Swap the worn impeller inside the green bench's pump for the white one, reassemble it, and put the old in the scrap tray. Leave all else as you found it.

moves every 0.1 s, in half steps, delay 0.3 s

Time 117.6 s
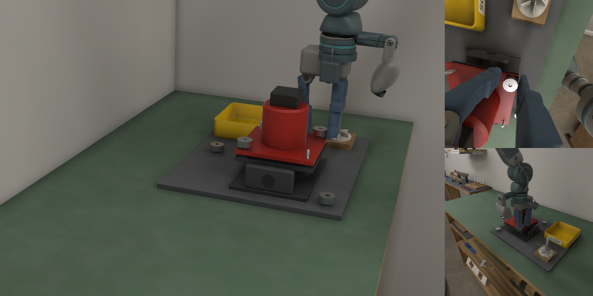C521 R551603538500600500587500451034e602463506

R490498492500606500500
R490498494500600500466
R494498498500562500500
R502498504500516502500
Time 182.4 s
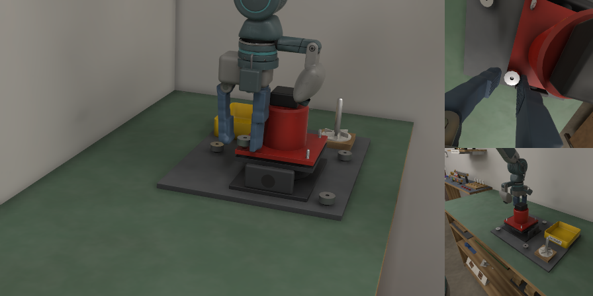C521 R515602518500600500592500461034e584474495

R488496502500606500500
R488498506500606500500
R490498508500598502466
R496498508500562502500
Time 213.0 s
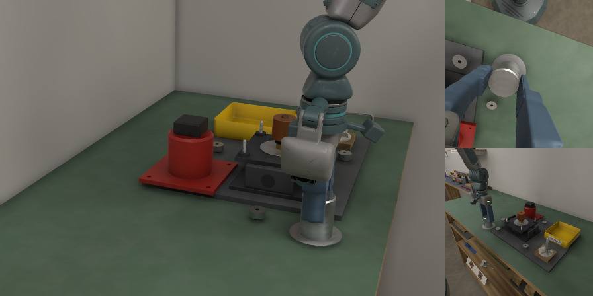C521 R537613473501600500468500405049e587467472

hold
hold
hold
hold
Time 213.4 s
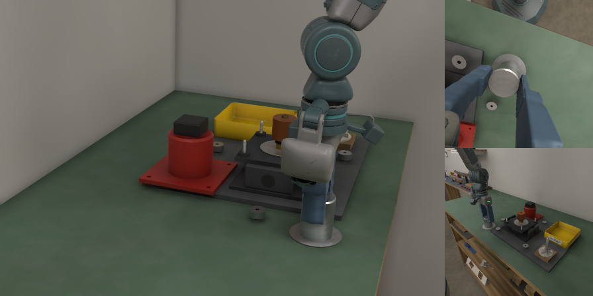C521 R537613473500600500468500405049e587467472

hold
R502494500
R500490496
R500490496
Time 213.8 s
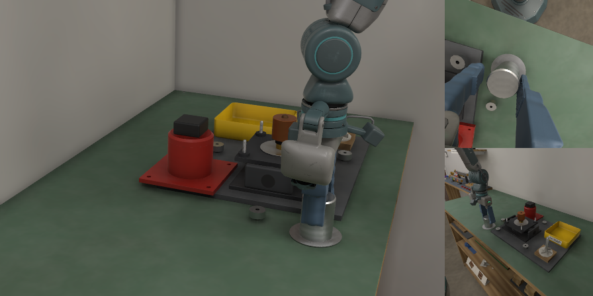C521 R537613473500600500468500405062e587467472

hold
hold
R502480500
R504462500
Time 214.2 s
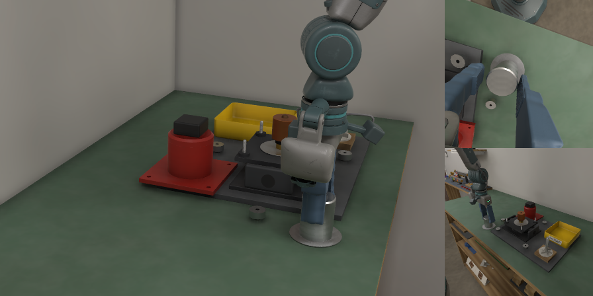C521 R537612472500600500468500405062e587467472

R504450500
R504446502
R500440512
R498436524500500500493
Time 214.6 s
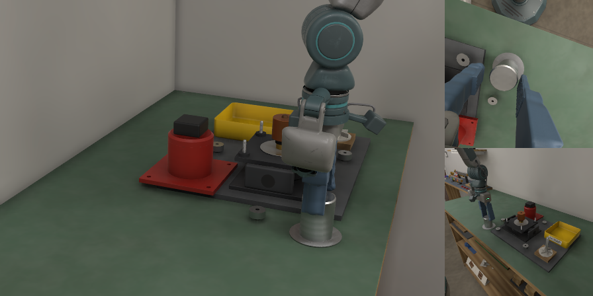C521 R537607472500600500468500405062e590464471

R493448544
R491464566
R487476586
R484476600
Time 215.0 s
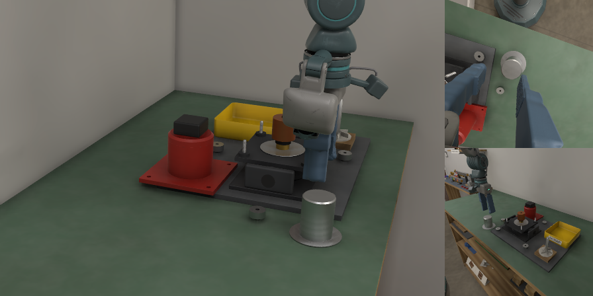C521 R536595476499600500468499405055e598458473

R484476606
R484476606
R484478606
R484478602
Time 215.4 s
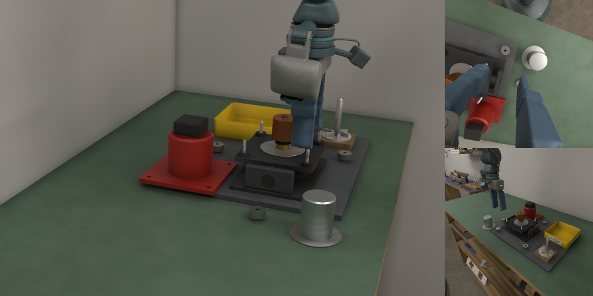C521 R533590495500600499468499405055e599457481

R489482584
R493488564
R495500538
R498514518
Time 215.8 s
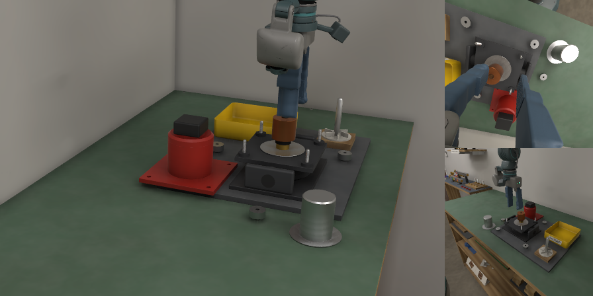C521 R529585517500600499468499405055e599460491

R500512506
R502502502
hold
hold
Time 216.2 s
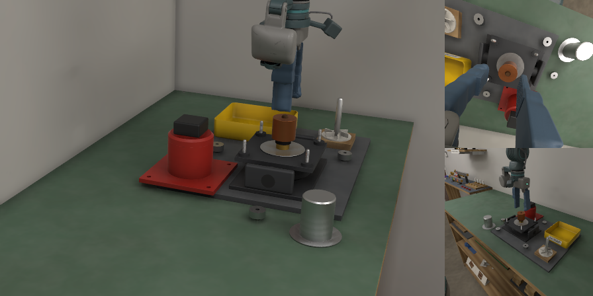C521 R528587524500600499468499405055e597462495

R502512500
R502528500
R504540500
R504540500
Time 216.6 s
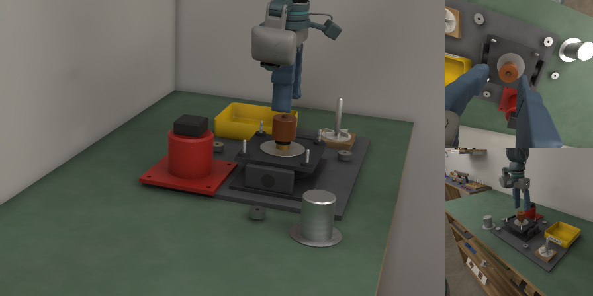C521 R528587524500600500468500405055e597462496

R502534500500502500500
R502524500
R504510502
R506502504
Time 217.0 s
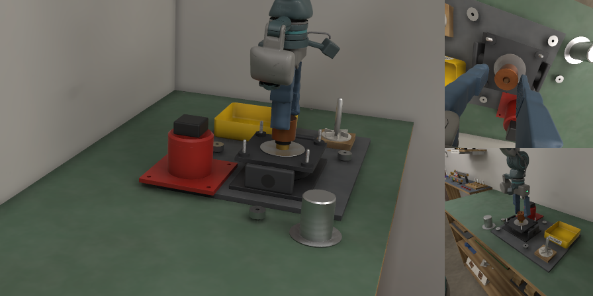C521 R528596524500600500468500405055e594466497

hold
hold
R502498500500500500460
R502496500500500500460
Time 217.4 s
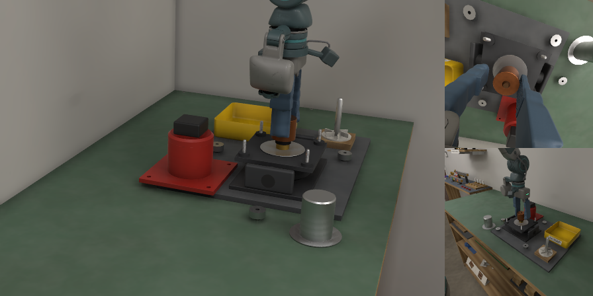C521 R528598525500600500468500405055e592467498

R502496500500500500460
R502496500500500500460
hold
R502490500
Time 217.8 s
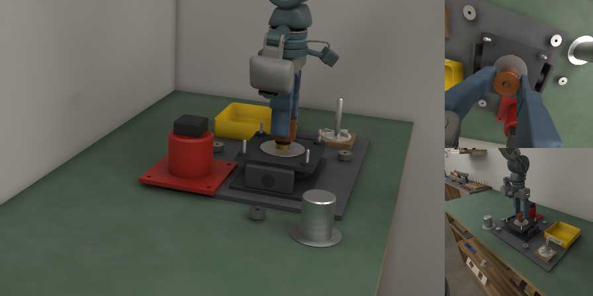C521 R528598525500600500468500405041e592468498

R502480500
R504470500
R504462500
R502456500
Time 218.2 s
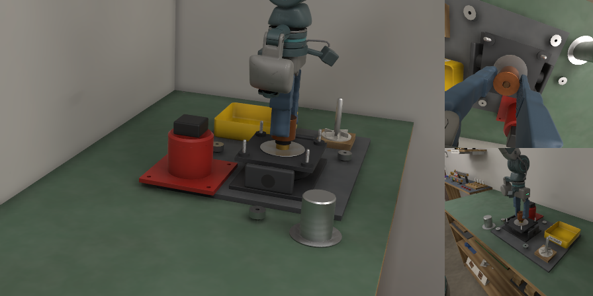C521 R528598525500600499468500405041e592467498

R502456500
R502464500
R502472500
R502484500
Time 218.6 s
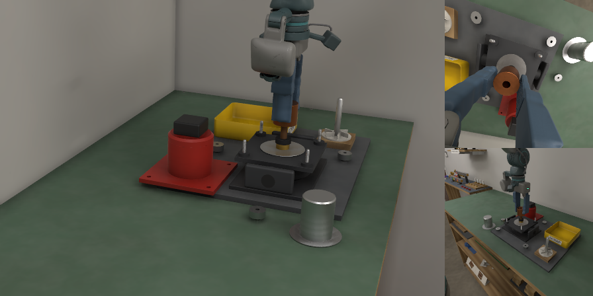C521 R528590525500600499467500405041e595464497

hold
R502494500502500500500
hold
hold
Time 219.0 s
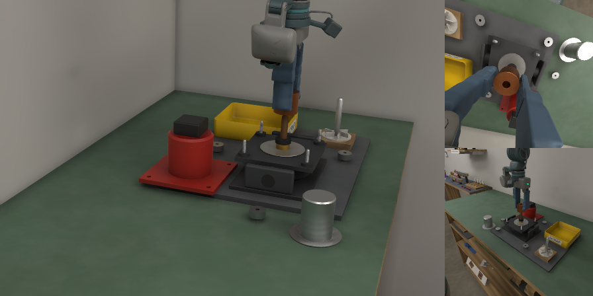C521 R528586525500600499468500405041e597462496

R502480498
R500466492
R496470478
R491490462
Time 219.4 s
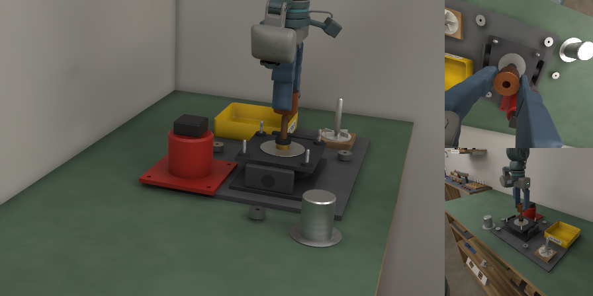C521 R528586525500600500468500405041e597462496

R483510442
R477522426
R475528414
R473530410
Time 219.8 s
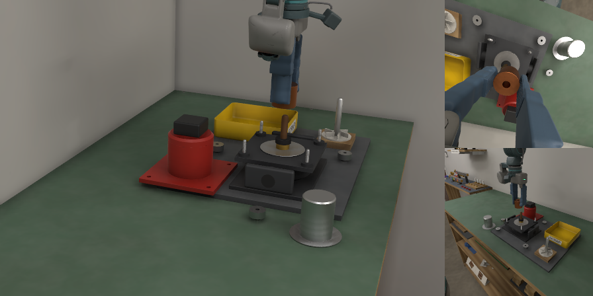C521 R526582519500600500467500405041e598460493

R471530408
R471530408
R473530408
R473530410
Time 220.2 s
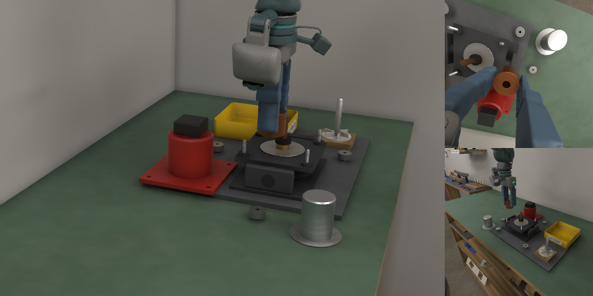C521 R520589501501600501467501405041e593463486

R473532414
R477538420
R481552438
R487564456
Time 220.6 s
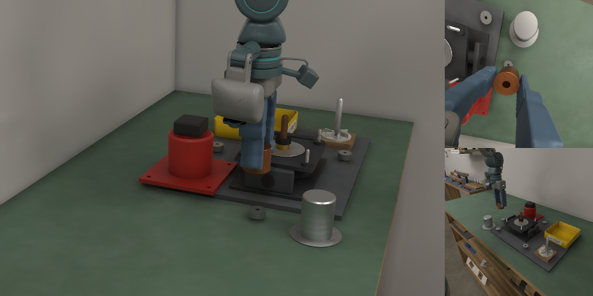C521 R513597481501600501468501405041e586469476

R494566476
R500560492
R502544500
R504526502
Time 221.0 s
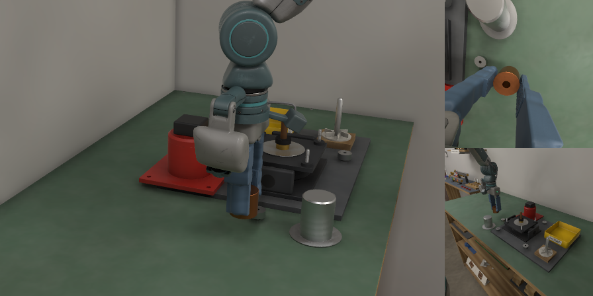C521 R509610468501600500468501405041e578477469

R504508502
hold
hold
R502502500500500500512
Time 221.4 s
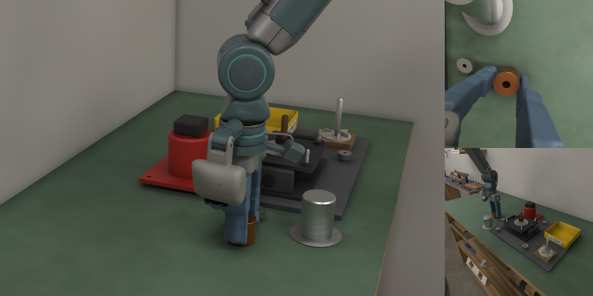C521 R509619468500600500467500405041e573483469

hold
hold
hold
hold
hold
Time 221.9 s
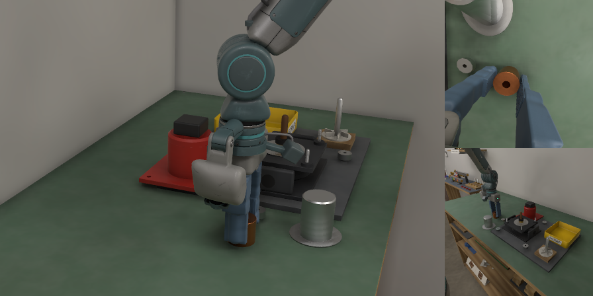C521 R509619468501600500468500405047e573484469

R502494500
R502490498
R502490496
hold
hold
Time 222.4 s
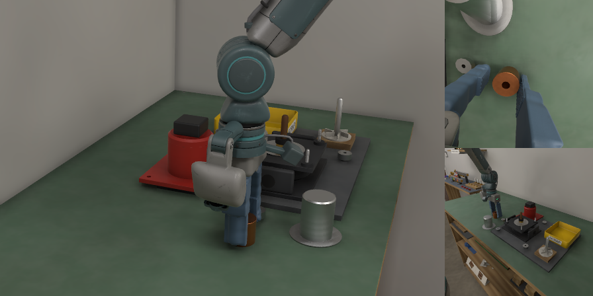C521 R509619468501600500468500405053e573484469

hold
R502480500
R502462500
R502446500
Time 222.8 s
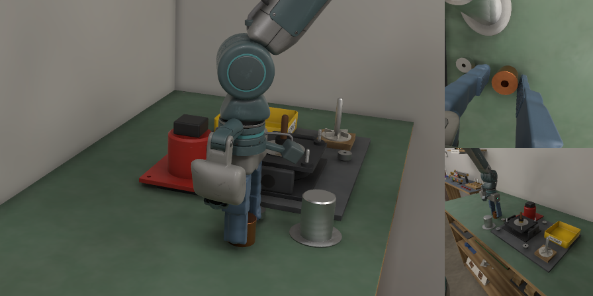C521 R509619467500600500468500405053e573483468

R504442502
R508436514498498502500
R514434530498498502483
R521444552496500500500
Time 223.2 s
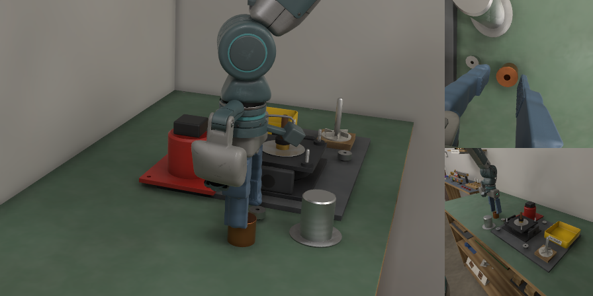C521 R508610467500600500468500405053e576480468

R525458568496500500500
R531466586494500502500
R533464595494500502500
R536462599494500502500
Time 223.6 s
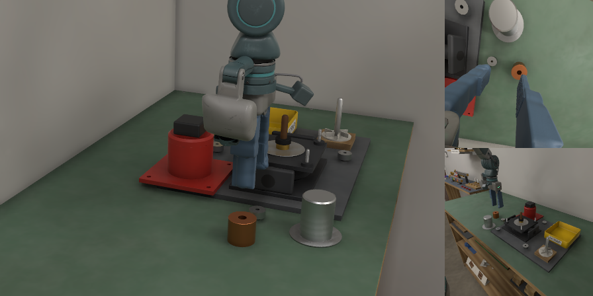C521 R511599475499600498468498405046e583471472

R536462599496500502500
R536462599496500500500
R534462599496500500500
R533466595494500502500
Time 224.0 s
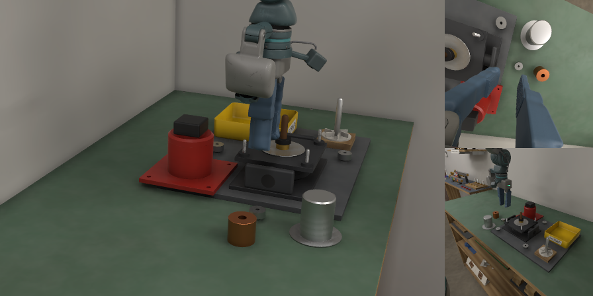C521 R518591495497600493468493405036e590465483

R531468586496500502500
R525480570496502500500
R519496552498500500500
R512518530
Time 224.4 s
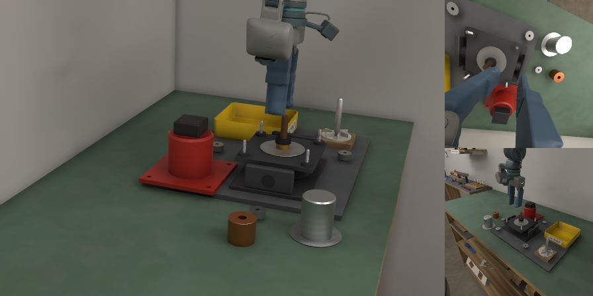C521 R525584516496599489469488406036e597462493

R506526512
R504518500
R502504498
R502498498
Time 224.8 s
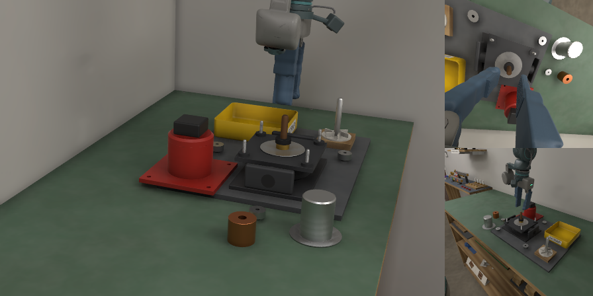C521 R528585526496599487469486406036e599462500

hold
hold
hold
R502512500
R502528500
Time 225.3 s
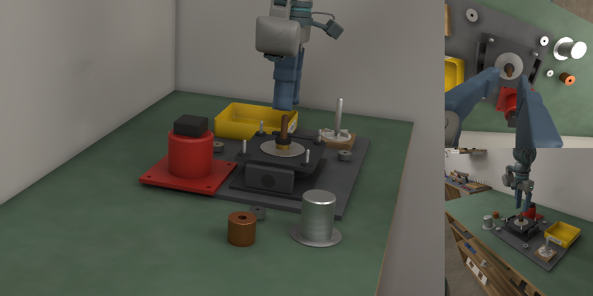C521 R528587525496599487469487406036e598463500

R502542500
R502548500
R504548500
R502542500500502502500
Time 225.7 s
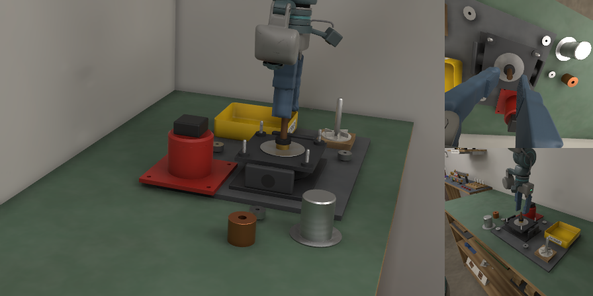C521 R528591526496599487469487406036e596465501

R502532500
R502522500
R504510502
R504500504
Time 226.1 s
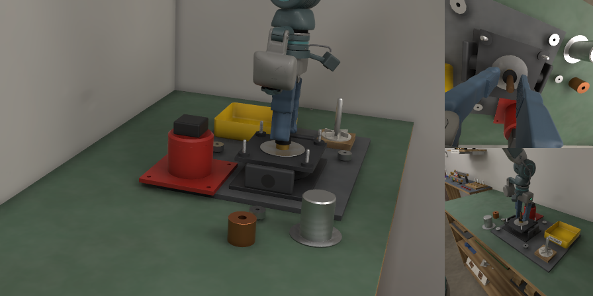C521 R528601526496599487468487406036e592469503

R504496504
hold
R502498500500500500464
hold
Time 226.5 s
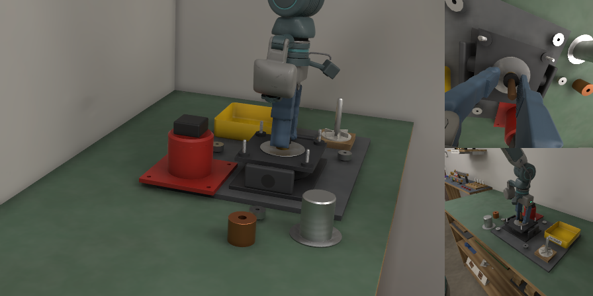C521 R529604526496599487468487406036e591471504

hold
hold
R502496500
hold
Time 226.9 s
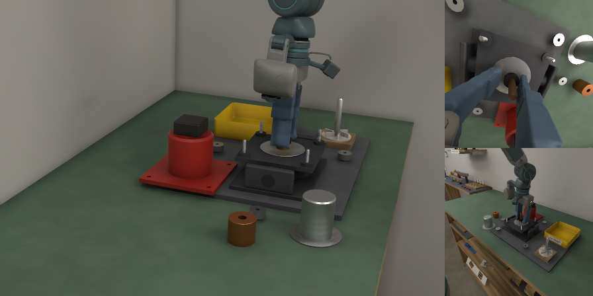C521 R529604526496599487468487406027e591471504

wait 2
R502488500
R502478500
R502468500
R502460498
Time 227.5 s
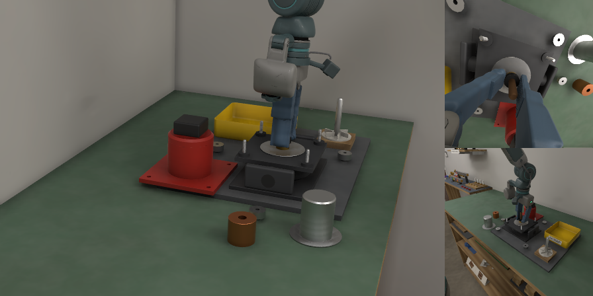C521 R529604526496599487468487406026e591471504

R502454498
R502454500
R504462500
R502470500
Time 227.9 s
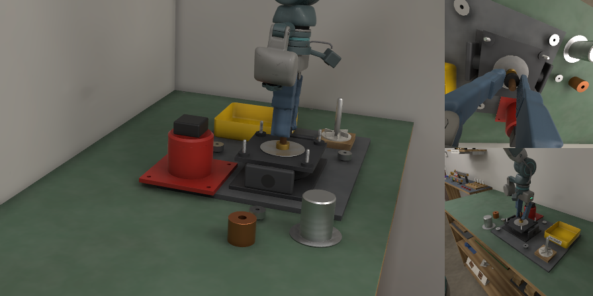C521 R529598526495599487468487406026e594468503

R502484500
hold
hold
R518488506
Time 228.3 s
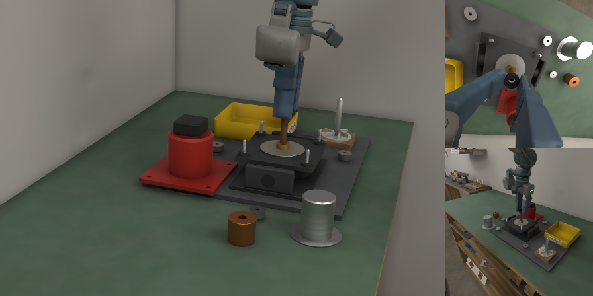C521 R529590526495599487468487406026e597464501

R536478515
R554468525
R564468531
R563490533
